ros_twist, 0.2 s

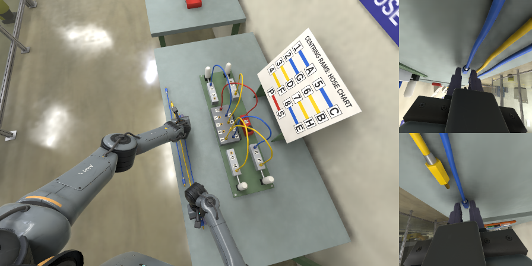R 131 -20 24, -51 -30 -81, 51 -86 0, 20. L 618 260 24, 61 35 -71, -50 87 0, 20. Base. Camera 213 16 952, 35 11 -93, 29 -96 0

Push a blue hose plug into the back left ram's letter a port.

right_twist: {linear: {x: 0.000, y: -0.002, z: -0.015}, angular: {x: 0.00, y: 0.00, z: 0.00}}
right_gripper: {position: 0.020}
left_twist: {linear: {x: 0.000, y: 0.000, z: -0.020}, angular: {x: -0.01, y: -0.02, z: 0.00}}
left_gripper: {position: 0.020}
cmd_vel: {linear: {x: 0.000, y: 0.000}, angular: {z: 0.00}}
